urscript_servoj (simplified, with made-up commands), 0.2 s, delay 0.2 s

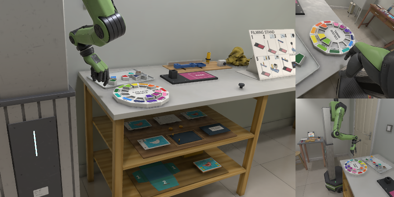R joints -28 21 109 -100 161, 189 -350 74, 26 -7 -96, -84 -51 -19, 28, tips 15 17 124, 15 76 125, 7 43 74, -10 40 66. Torso joints 888. Base. Camera -940 90 488, 78 -49 -38, -51 -86 6
servoj([-0.4941, 0.3737, 1.9004, -1.7404, 2.8016])
rq_move(182)
set_thumb([0.015, 0.017, 0.124])
set_index([0.015, 0.076, 0.125])
set_middle([0.007, 0.043, 0.074])
set_ring([-0.010, 0.040, 0.066])
set_torso([0.888])
set_base([0.000, 0.000, 0.0000])

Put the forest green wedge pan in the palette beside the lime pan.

servoj([-0.1937, 0.4355, 1.5803, -1.8308, 2.6619])
set_index([0.015, 0.077, 0.125])
set_middle([0.007, 0.043, 0.075])
set_base([0.000, 0.000, -0.0001])
